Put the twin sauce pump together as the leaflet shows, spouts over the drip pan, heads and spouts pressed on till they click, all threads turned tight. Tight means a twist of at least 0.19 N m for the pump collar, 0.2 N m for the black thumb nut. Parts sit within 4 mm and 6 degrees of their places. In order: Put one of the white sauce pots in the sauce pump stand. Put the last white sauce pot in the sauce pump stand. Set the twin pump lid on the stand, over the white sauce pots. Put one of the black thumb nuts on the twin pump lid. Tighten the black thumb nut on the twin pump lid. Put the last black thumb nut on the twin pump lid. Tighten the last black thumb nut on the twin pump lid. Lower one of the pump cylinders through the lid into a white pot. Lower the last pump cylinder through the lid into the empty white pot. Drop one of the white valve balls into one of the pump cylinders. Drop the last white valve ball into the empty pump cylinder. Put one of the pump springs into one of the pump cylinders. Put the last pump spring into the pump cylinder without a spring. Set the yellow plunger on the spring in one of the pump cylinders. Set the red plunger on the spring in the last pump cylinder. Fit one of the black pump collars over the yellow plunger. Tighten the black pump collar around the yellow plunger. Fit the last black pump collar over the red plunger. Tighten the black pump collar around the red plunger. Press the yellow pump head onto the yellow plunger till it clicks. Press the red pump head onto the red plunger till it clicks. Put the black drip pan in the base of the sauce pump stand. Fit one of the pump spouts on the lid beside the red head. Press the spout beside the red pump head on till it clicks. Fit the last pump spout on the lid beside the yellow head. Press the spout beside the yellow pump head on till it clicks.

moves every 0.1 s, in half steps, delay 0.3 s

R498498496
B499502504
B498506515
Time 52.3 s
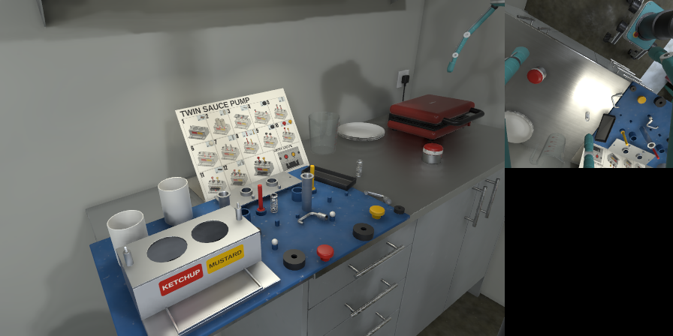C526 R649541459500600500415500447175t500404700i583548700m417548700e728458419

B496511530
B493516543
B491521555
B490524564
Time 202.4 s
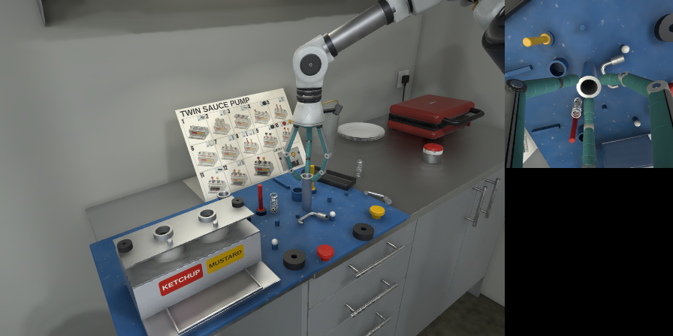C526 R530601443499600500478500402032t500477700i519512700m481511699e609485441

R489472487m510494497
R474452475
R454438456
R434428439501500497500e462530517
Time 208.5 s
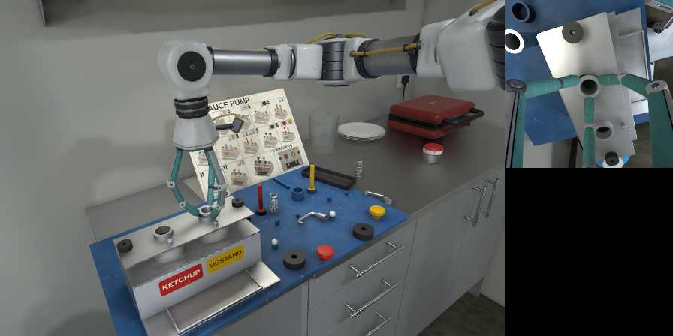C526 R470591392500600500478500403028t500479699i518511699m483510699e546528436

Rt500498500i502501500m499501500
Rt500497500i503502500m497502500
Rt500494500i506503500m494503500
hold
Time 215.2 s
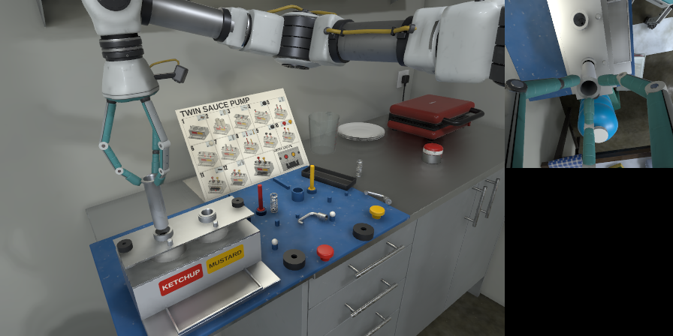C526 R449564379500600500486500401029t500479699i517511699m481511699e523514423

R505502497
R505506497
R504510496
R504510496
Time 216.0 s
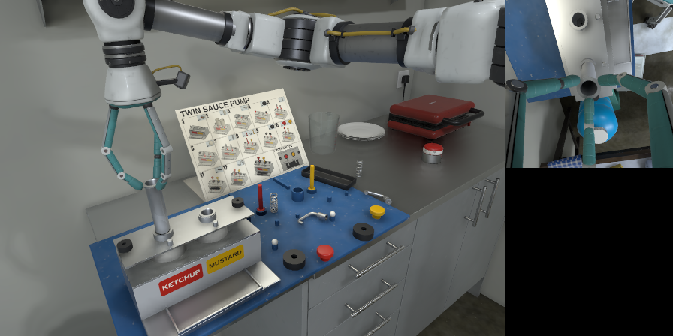C526 R450567378500600500487500401029t500479699i517511699m481511699e524515423

hold
hold
hold
R503508496
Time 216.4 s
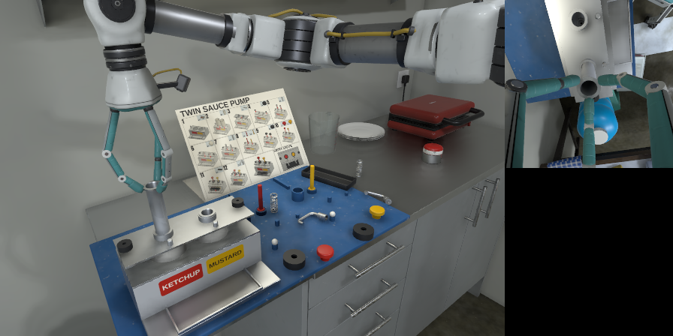C526 R450568378500600500487500401029t500479699i517511699m481511699e524516423

R503524496
R504544498
R502558499
R502568499
R502570499
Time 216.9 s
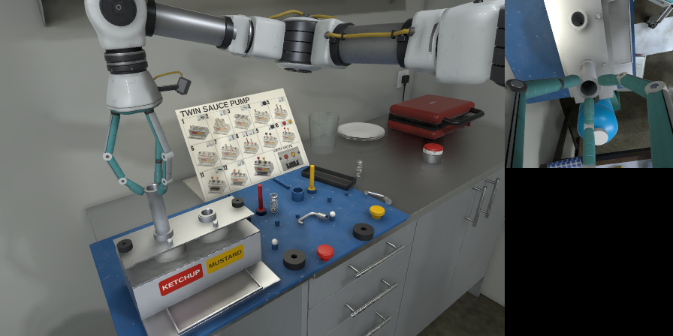C526 R450570378500600500487500401029t500479699i517511699m481511699e524516423

R504564498
R504554498
R504536498
R504522498
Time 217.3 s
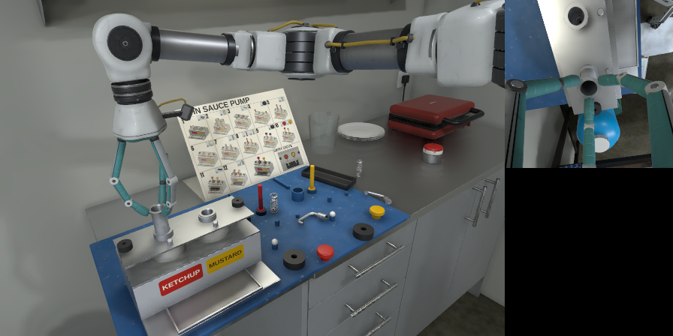C526 R450582379500600500487500401029t500479699i517511699m481511699e525521424

R503508496
hold
hold
hold
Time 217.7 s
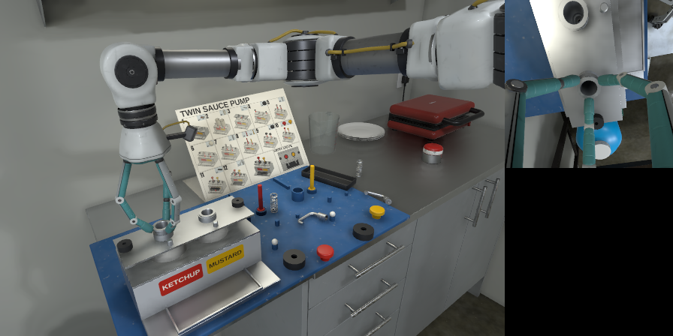C526 R450590379500600500487500401029t500479699i517511699m481511699e526524424

Rt500506498i492495497m508496497
Rt500500501i500500501m501500500
Rt500499500i501500500m499500500
Rt500499500i501501500m499501500
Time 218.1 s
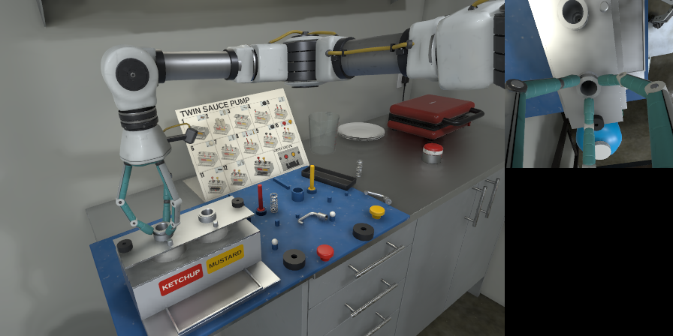C526 R450591379500600500486500401029t500479699i517511699m481511699e526525424

Rt500498499i501501499m498501500
Rt500494500i506503500m495503500
Rt500494500i507503500
hold
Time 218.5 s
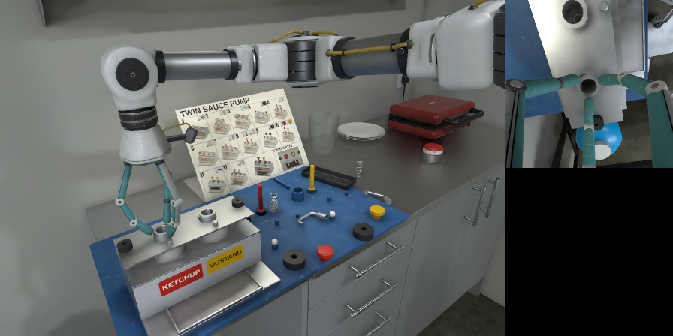C526 R450591379500600500487500401032t500478699i519511700m480512699e526525424

hold
Rt500499500m499500500
R507490501500498500500
R517474507
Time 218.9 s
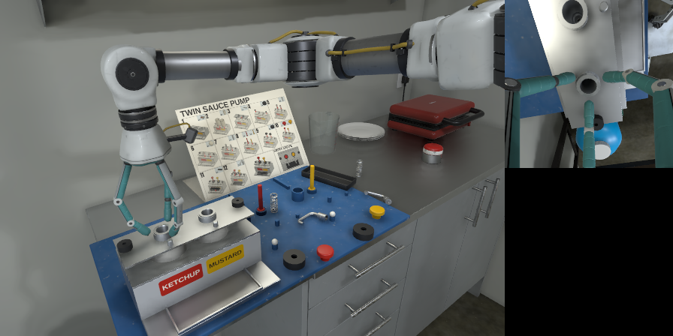C526 R450591379500600500487500401045t500471699i526515700m475515699e526525424

R541466520500494500500
R573472535500490500500
R598484549500484500500
R614492557500480500500
R620496561502476499500
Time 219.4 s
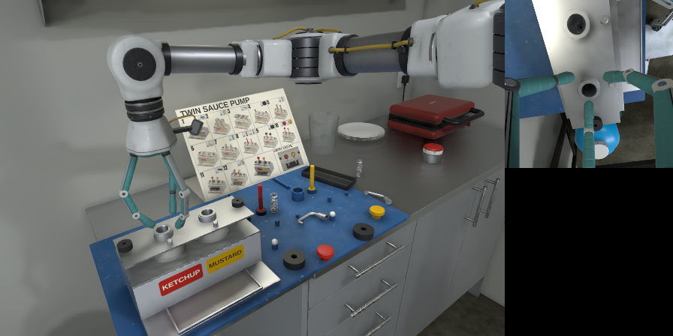C526 R454587381500600500489500401046t500471699i526515700m475515699e529523426

R620496561501476497500
R621500558499476498500
R619508559499478498500
R618520557499478498500
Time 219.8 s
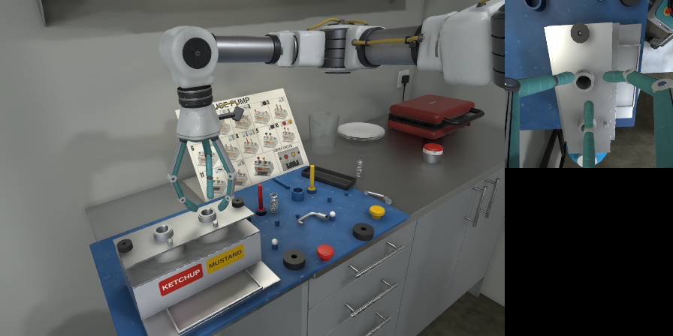C526 R474586392499600501502501400046t500471699i526515700m475515699e547521438

R615532557501478497500
R613544556499478498500
R610552555500480500500e624456503
R608554556500480500500
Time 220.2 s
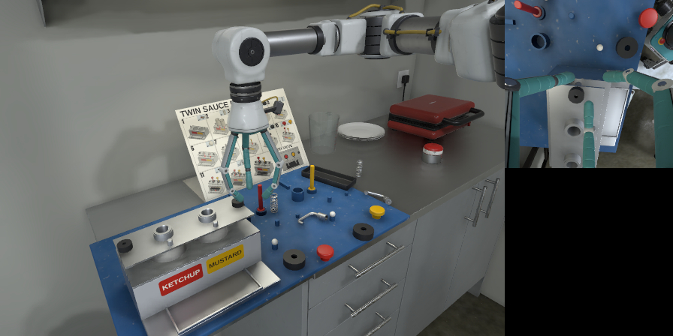C526 R496589403500600500517500401046t500471699i526515700m475515699e571515446

R607554554500480500500
R609556553499480498500
R609556553500480500500
R604554551500480500500e586460475
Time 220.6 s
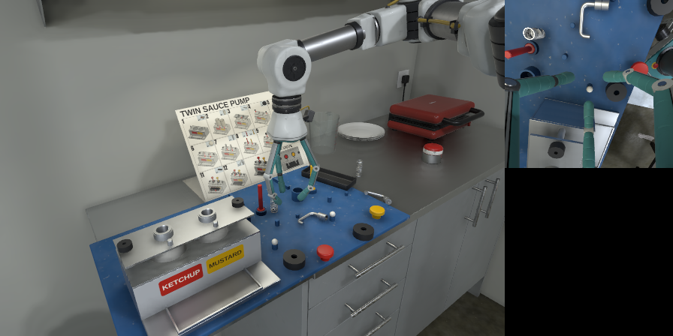C526 R516598414500600500530500404046t500471699i526515700m475515699e594507447

R596550548500482500500e572468475
R577544538500486500500e553478480
R554538527e530488488
R532528515502496499500
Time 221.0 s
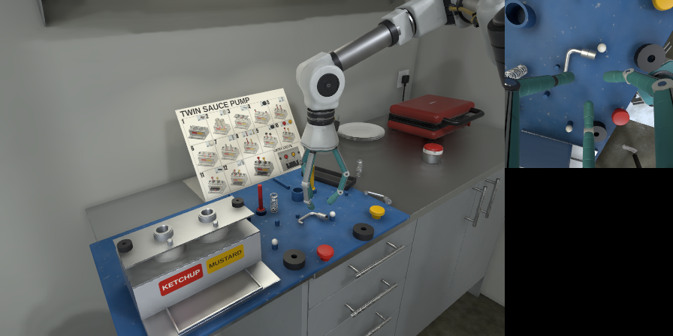C526 R536609424500600500542500409046t500471699i526515700m475515699e612498443

hold
R504504500
hold
hold
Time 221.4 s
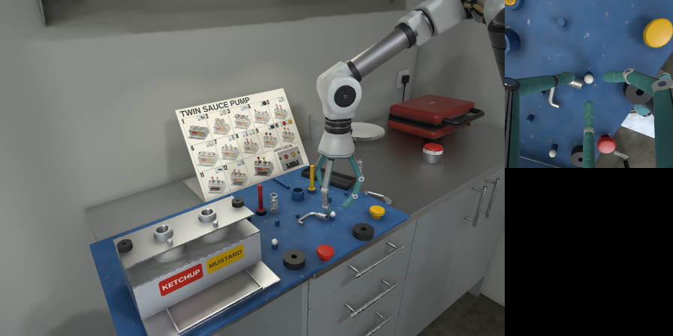C526 R545616429500600500546500411046t500471699i526515700m475515699e619495440

hold
hold
R498498496
R496498497
R496498497
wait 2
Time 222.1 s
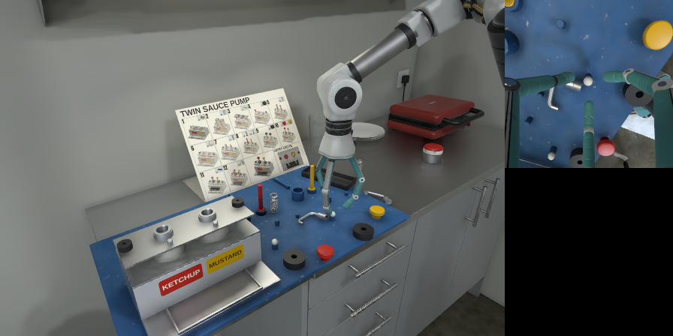C526 R545616429500600501546500411046t500471699i526515700m475515699e619495440

hold
R501506497t500504500i495497499m504498500
R501514497498500501500
R501524497t500504500i495498500m504498500
R501528497t500504500i497498500m504498500
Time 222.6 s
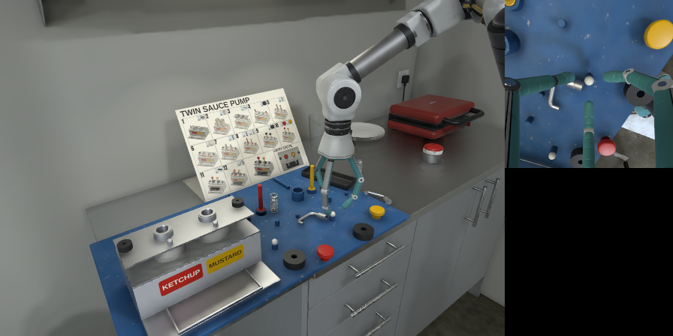C526 R545616429500600501546500411045t500471699i526515700m475514699e619495440

R500526496t500501500i499499500m502499500
R501518497t500505499i493496498m507496498
Rt500500501i499500500m501500500
R501502497t500504499i495498499m505497499
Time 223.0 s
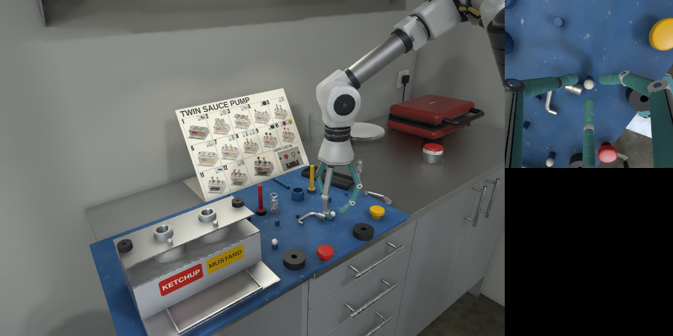C526 R545621429500600500546500411033t500477699i520511699m480512699e617496441

Rt500500501i503501501m498501501
Ri502501501
hold
Rt500503500i498499501m502499501
Rt500506499i496498500m503498500
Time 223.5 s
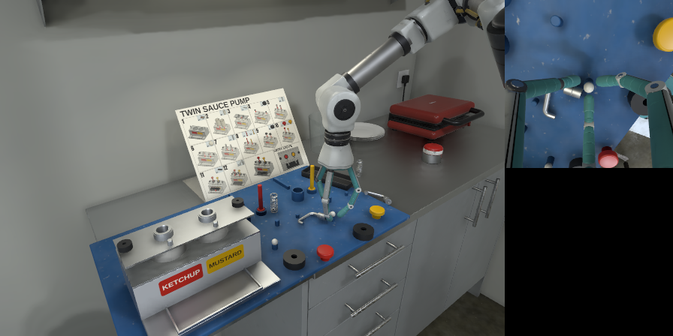C526 R545623429500600500546500411024t500480699i516509698m485509698e615497442

Rt500506500i495497500m504497500
Rt500505500i495497500m505497500
Rt500501499i498499499m502499499
Rt500504498i494497498m506497498
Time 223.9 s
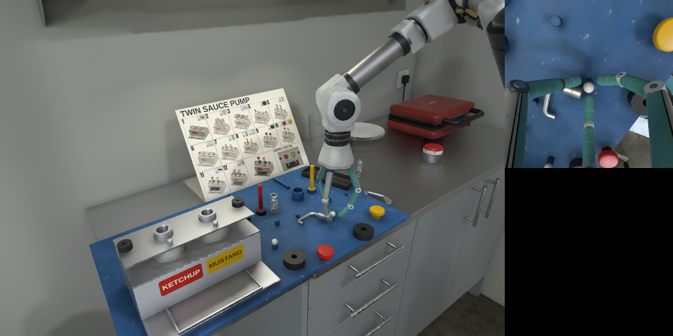C526 R545623429500600500546500411023t500482699i516509700m484509700e615497442

R498494496t500505499i494497498m505497498
R489480492i495497499
R475462486
R448446472
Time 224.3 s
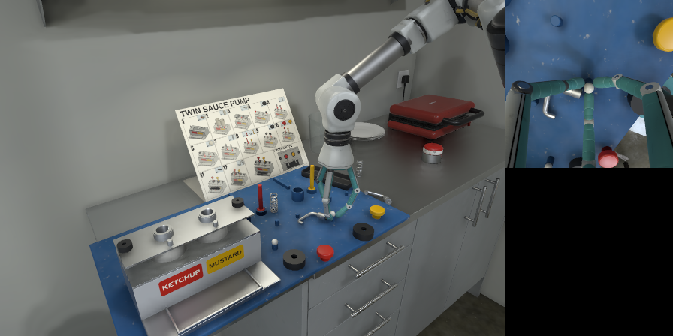C526 R545623429500600500546500411013t500487698i511507699m489507698e615497442

R423436458e462528514
R403432448
R394430443
R391430443
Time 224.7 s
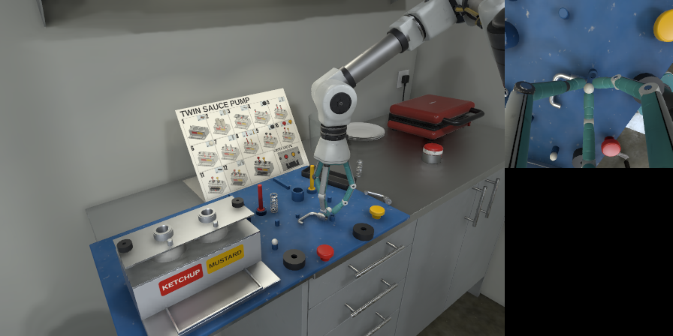C526 R541618427500600500546500411011t500488699i510506699m490506698e614497442

R391428443
R391428443
R394428443
R391432443
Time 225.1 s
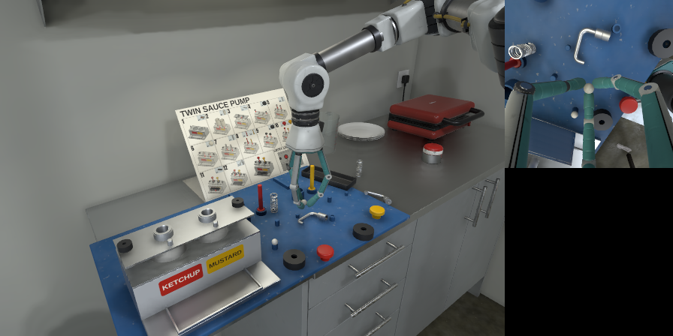C526 R522605417500600500546500411011t500488699i510506699m490506698e601504446

R390438441
R384452437
R384468437e368534468
R389484439e378526462
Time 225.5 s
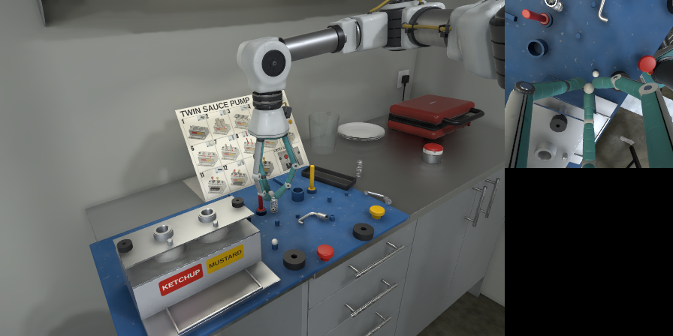C526 R502593408500600500546500411011t500488699i510506699m490506698e581512447

R402498446e395518460
R429512460
R458522474
R483518488
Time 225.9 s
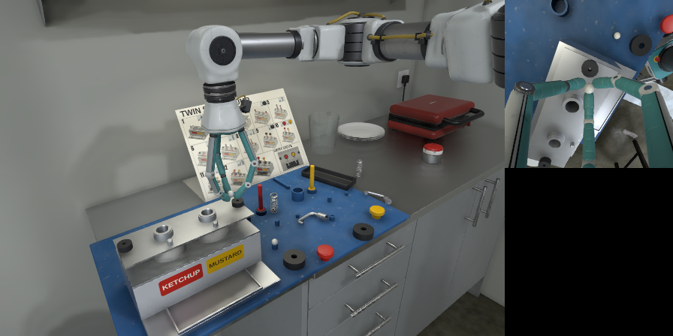C526 R480586397501600499546499411011t500488699i510506699m490506698e556518442

hold
hold
hold
hold
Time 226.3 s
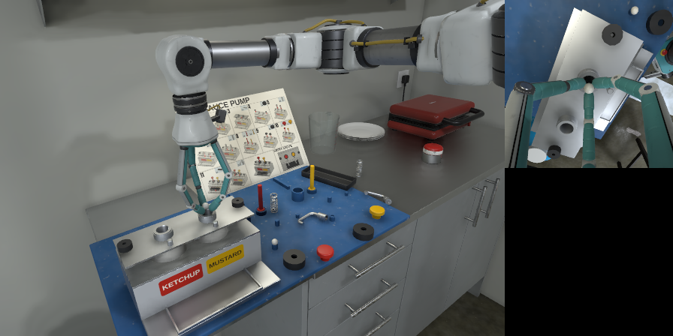C526 R469590392501600500546500411011t500488699i510506699m490506698e546521437

Rm503499500
R504498498
R506498499
hold
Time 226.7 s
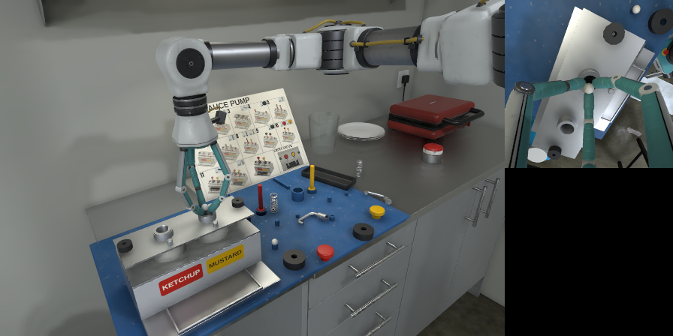C526 R469590392500600500546500411011t500488699i510506699m490506698e546521437

Ri497497499
Rt500502499i498498499
Rm502499499
hold
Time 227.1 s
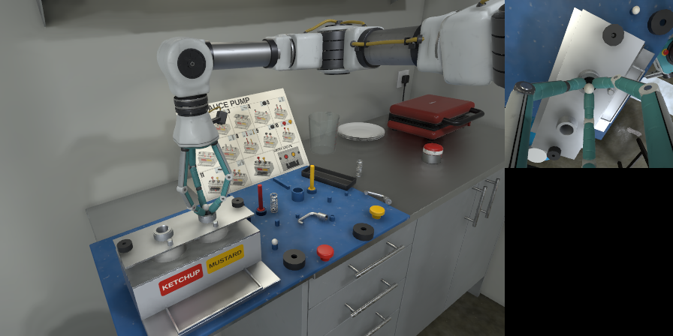C526 R470590392500600500546500411011t500488699i510506699m489507699e546521437

Rt500501500i499499500m501499500
Rt500500501i499500500m501500500
R503496496t500499500i501500500m499500500
Rt500499500i501501500m499501500
